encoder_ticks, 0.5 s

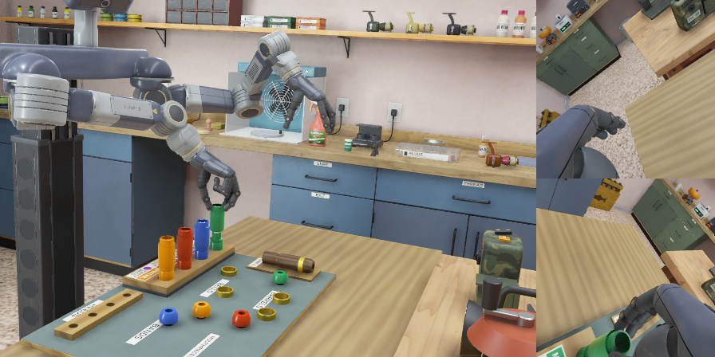R joints 34 98 -97 108 67 -51 45, 473 -15 144, 5 1 -100, 77 64 4, 21, tips 16 27 124, 24 63 125, 6 64 126, -10 43 56, -22 42 51. L joints 48 92 -55 87 63 -98 39, 560 276 315, -1 0 -100, -99 -17 1, 96, tips 15 12 123, 21 -106 124, 4 -106 125, -13 -107 122, -28 -104 102. Torso joints 531. Base. Camera 1200 -1142 511, -46 86 -22, 88 48 6
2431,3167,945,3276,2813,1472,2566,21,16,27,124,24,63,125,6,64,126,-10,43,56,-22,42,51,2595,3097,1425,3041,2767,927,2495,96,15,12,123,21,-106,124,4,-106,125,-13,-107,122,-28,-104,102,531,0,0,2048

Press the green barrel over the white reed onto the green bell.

2428,3145,928,3275,2780,1480,2576,6,18,45,119,22,53,122,6,51,120,-11,43,56,-22,42,51,2595,3097,1425,3041,2767,928,2495,96,15,12,123,21,-106,124,4,-106,125,-13,-107,122,-28,-104,102,531,0,0,2048
